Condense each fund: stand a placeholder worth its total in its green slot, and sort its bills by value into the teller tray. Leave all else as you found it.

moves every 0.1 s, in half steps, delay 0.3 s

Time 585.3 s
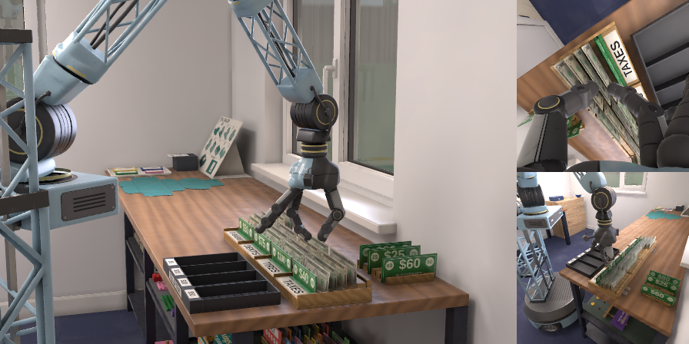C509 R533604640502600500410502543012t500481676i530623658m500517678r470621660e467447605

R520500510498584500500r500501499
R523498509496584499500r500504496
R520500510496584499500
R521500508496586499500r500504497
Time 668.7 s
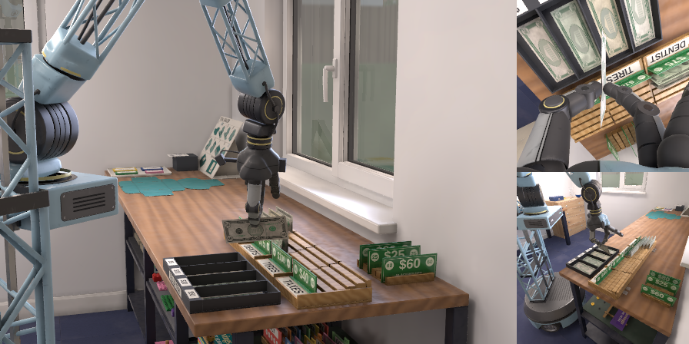C509 R496600654493598520510481598000t500488675i530625657m500510678r470625657e455439587

R467548424505460505500e523530448
R476570458503474505500e553546464
R487582495503488503500e569556492
R492580519506498501500e569558502
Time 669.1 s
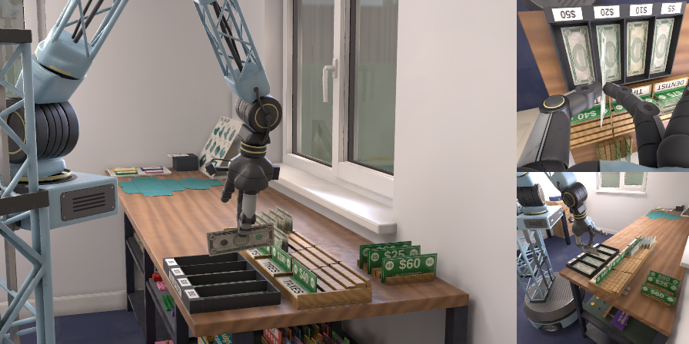C509 R490602638485597521483477596000t500488675i530625657m500510678r470625657e453440579

R494566519508500502500e559556492
R496550509510500502500
R500540498513500505500
R506526483515502505500
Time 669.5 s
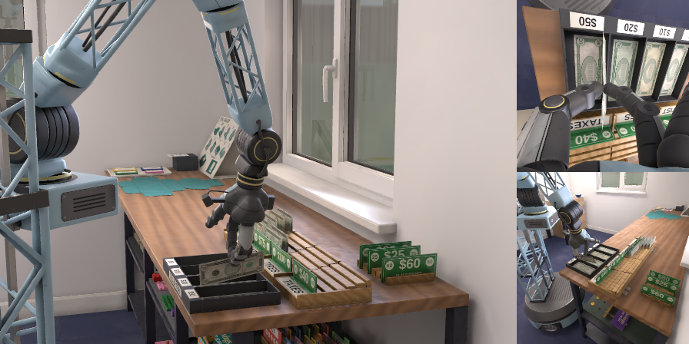C509 R486618634480595523472472592000t500488675i530624657m500510678r470625657e465451573

R510518471516502503500
R508508479
R504504493504500501500
R500500500
